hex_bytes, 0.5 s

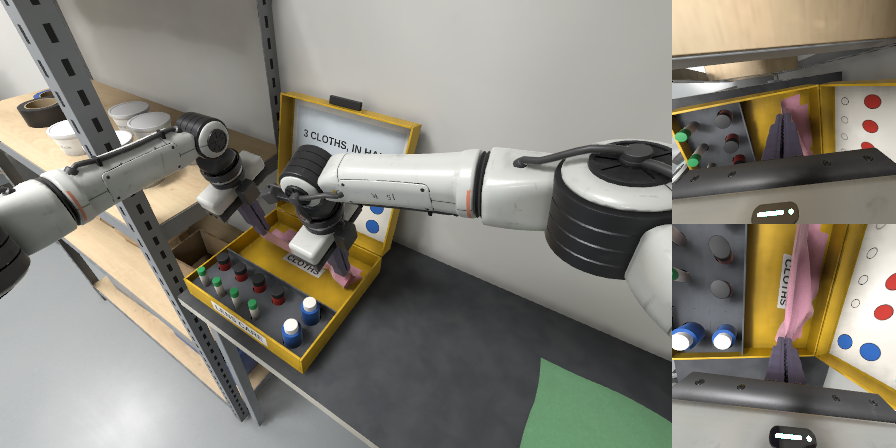R 11 472 413, 17 95 25, 54 -30 79, 2. L -161 472 528, 17 95 25, 53 -30 79, 2. Base. Head 3 41. Camera 550, 0 66 75, 100 0 0

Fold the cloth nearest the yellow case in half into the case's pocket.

80962690494B806800FBE80161F9089397F47FCF89800800800800800
